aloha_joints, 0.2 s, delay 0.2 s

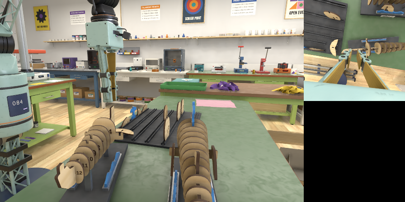R joints 15 43 95 -2 39 -16, 843 -218 225, 4 -3 -100, 5 -100 3, 22. Torso joints 150. Camera 1201 -858 363, -29 93 -22, 95 30 0
[0.255, 0.753, 1.654, -0.029, 0.688, -0.286, 0.13, 0.150]

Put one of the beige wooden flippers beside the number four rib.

[0.145, 0.714, 1.786, -0.169, 0.549, 0.349, 0.12, 0.150]
